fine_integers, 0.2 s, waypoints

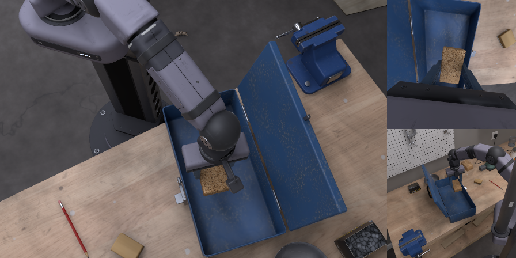R 326 467 158, 0 -1 -100, 52 -86 1, 61. Camera 555 494 1037, -34 -11 -94, -30 95 0
32562,46665,15808,30191,8373,-66,6108

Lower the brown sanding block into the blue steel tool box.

31821,49665,14408,30127,8923,69,5500
